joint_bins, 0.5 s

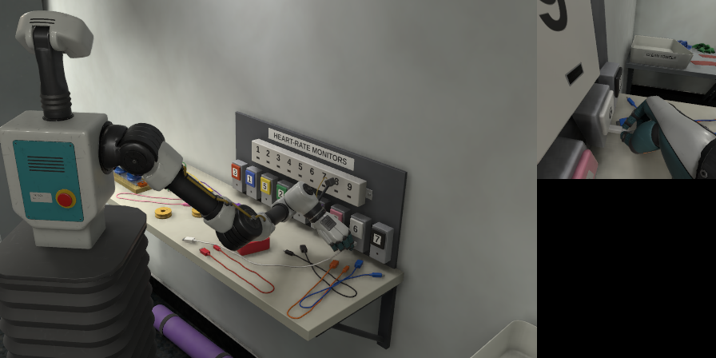R joints 10 42 63 -6 -83 142, 336 -709 911, 31 -41 -86, -79 -61 0, 0, tips 12 42 123, 16 56 126, 6 45 63, -10 43 56, -22 42 51. Torso joints 445. Base. Camera -1240 -591 1829, 91 8 -41, 9 -100 1

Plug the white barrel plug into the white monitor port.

135 126 121 126 128 128 0 128 128 128 128 128 128 128 128 128 128 128 128 128 128 128 128 128 128 128
